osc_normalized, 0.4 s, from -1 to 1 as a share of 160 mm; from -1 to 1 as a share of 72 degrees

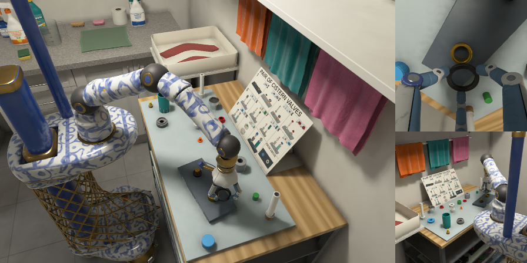R 470 -427 928, 0 -1 -100, 96 28 -1, 53, tips 0 -31 147, 32 19 146, -30 18 147. Base. Camera 195 -955 1815, 23 68 -70, 95 -31 0

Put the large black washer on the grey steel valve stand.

[-0.096, 0.080, -0.021, 0.000, 0.000, 0.000, 0.46, 0.000, 0.000, 0.000, 0.000, 0.000, 0.000, 0.000, 0.000, 0.000, 0.000, 0.000, 0.000]
